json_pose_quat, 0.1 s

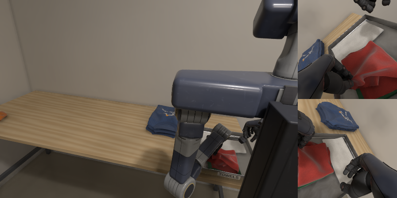R 463 -135 168, 0 0 -100, 80 60 0, 19, tips 15 30 124, 21 64 125, 4 64 125, -13 64 122, -28 65 109. L 397 39 87, 5 0 -100, -100 5 -5, 0, tips 16 -38 125, 21 -51 126, 5 -46 125, -12 -47 122, -27 -49 110. Base. Camera -463 238 734, 90 19 -40, 23 -97 4
{"right": {"position": [0.463, -0.135, 0.168], "rotation": [0.001, 0.450, 0.893, 0.001], "gripper": 0.019, "thumb": [0.015, 0.030, 0.124], "index": [0.021, 0.064, 0.125], "middle": [0.004, 0.064, 0.125], "ring": [-0.013, 0.064, 0.122], "little": [-0.028, 0.065, 0.109]}, "left": {"position": [0.397, 0.039, 0.087], "rotation": [0.016, -0.690, 0.723, -0.017], "gripper": 0.000, "thumb": [0.016, -0.038, 0.125], "index": [0.021, -0.051, 0.126], "middle": [0.005, -0.046, 0.125], "ring": [-0.012, -0.047, 0.122], "little": [-0.027, -0.049, 0.110]}, "base": [0.000, 0.000, 0.000]}

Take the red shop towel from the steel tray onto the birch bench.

{"right": {"thumb": [0.015, 0.029, 0.124], "middle": [0.004, 0.063, 0.126], "little": [-0.028, 0.066, 0.109]}, "left": {"position": [0.395, 0.034, 0.103], "rotation": [0.020, -0.690, 0.723, -0.021], "thumb": [0.016, -0.052, 0.120], "index": [0.021, -0.042, 0.123], "middle": [0.004, -0.044, 0.124], "ring": [-0.012, -0.048, 0.122]}}
